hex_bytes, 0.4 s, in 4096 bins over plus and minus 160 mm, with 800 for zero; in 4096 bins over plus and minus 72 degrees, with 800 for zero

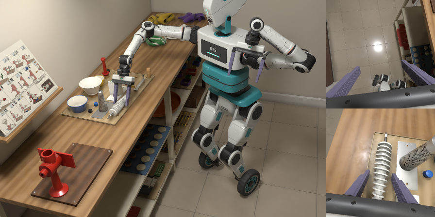R -338 1229 1877, -18 88 -44, -93 0 37, 68. L 331 940 1615, -23 96 -19, -92 -15 35, 128. Base. Camera 1264, -4 56 82, 100 7 0

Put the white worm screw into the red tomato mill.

7F5802819800800800C83800800800800800800000800800800
